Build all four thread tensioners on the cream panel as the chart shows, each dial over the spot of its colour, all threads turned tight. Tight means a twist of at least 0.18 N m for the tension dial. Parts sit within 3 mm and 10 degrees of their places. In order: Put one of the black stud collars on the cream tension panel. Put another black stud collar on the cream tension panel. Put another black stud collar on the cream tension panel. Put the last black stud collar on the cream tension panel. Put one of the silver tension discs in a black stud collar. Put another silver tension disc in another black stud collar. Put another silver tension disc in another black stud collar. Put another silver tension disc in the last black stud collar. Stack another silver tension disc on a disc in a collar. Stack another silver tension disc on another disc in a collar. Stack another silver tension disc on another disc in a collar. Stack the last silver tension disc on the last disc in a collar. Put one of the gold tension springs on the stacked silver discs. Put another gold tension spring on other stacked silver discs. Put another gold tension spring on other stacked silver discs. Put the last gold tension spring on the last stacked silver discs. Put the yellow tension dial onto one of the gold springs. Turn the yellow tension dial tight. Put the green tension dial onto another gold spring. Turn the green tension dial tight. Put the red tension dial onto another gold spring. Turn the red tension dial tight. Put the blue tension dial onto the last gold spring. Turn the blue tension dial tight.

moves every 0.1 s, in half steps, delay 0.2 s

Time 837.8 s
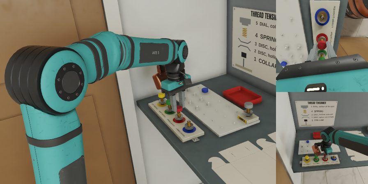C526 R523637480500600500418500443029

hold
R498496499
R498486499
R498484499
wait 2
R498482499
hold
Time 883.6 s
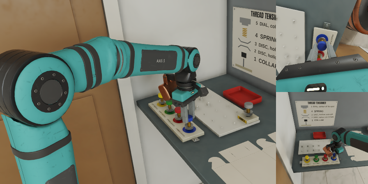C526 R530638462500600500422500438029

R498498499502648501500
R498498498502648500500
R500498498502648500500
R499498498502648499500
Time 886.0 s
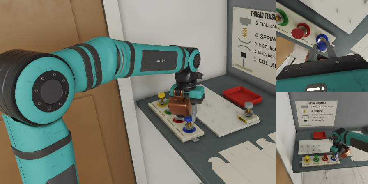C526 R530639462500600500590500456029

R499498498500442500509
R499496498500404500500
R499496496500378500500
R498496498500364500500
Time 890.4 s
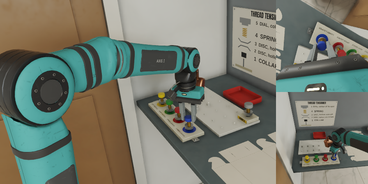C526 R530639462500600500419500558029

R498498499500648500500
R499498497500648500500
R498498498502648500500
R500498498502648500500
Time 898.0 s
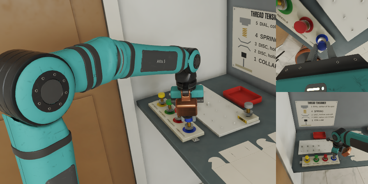C526 R530639462500600500597500475029

hold
hold
hold
R499496498500474500510
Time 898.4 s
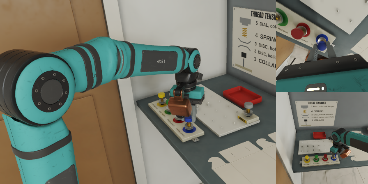C526 R530639462500600500590500456029

R499496498500444500509
R499496498499406498500
R499498498501378497500
R500498498502362498500
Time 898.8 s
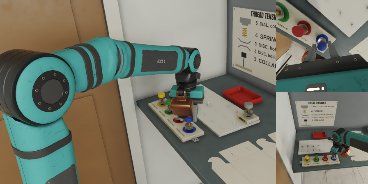C526 R530639462499600500596501471038

R498498498500354500500
R498496498500350500500
R499496497500350500500
R499498497500350500500
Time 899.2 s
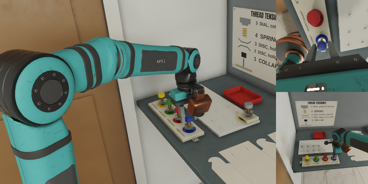C526 R530639462500600500590500543038

R500498497501350499500
R499498498502350499500
R499496498502350499500
R498496498500350500500
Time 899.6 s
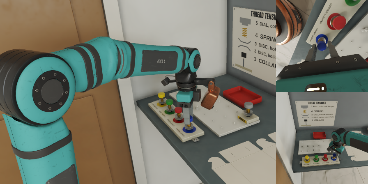C526 R530639462500600500529500596038

R498496498500350500500
R498498498500350500500
R499498497501350498500
R500498497501350498500
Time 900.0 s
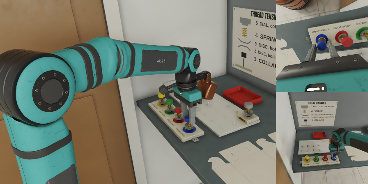C526 R530639462500600500450500586038

R499498499501350499500
R499496498500350500500
R499498498500350500500
R500496496500350500500
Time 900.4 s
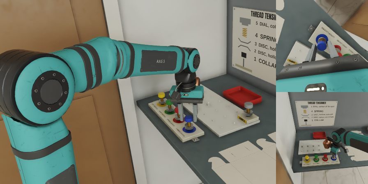C526 R530639462500600500402500522038

R498498498500350500500
R499496498500350500500
R499498497500350500500
R500498497500352500500
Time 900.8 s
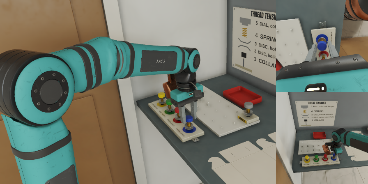C526 R530639462500600500418500443038

R499498498500368500500
R499498498500396500484
R499496498500454500500
R500496498500514500500
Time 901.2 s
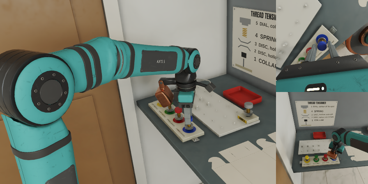C526 R530639462500600501482501402038

R500496498500574500500
R500496498500614500500
R500496498500638500500
R499496498500648500490
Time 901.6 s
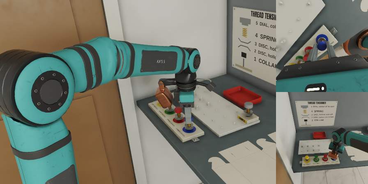C526 R530639462500600500475500403029

R499496498500652500500
R499496499500652500500
R498496499500652500500
R499496497500652500500
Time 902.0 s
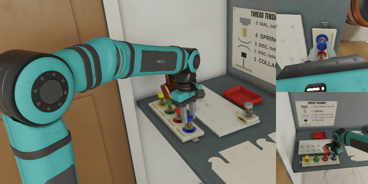C526 R530639462500600500409500460029

R498496498500652502500
R498496498500652502500
R500496498500652502500
R499496498503652501500
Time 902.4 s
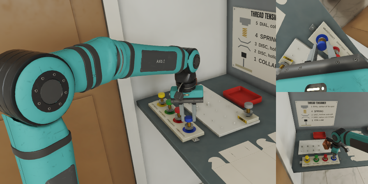C526 R530639462500600500405501531029

R499496498503652500500
R499496499503652500500
R498496499502652501500
R499496497502652501500
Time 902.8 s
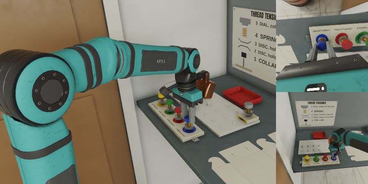C526 R530639462500600500459500591029

R498496498502652500500
R500496498502652500500
R499496498502652499500
R499496498502650499500
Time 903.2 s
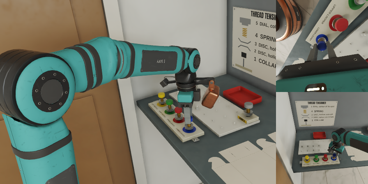C526 R530639462500600500549500587029

R499496498500636500500
R498496499500616500500
R498496499500590500500
R499496498500568500500
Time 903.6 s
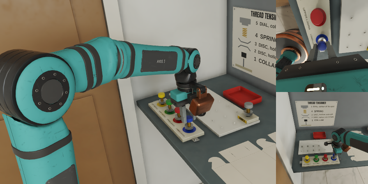C526 R530639462500600500596500529029

R498496498500542500500
hold
hold
hold
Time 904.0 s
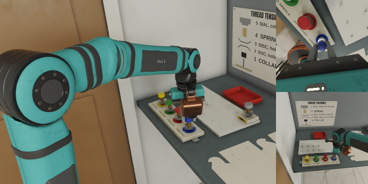C526 R530639462500600500600500500029

hold
R500496498502520500500
R500496498502536500500
R500496498500550500500
R500496498500552500500
R500496498500540500500
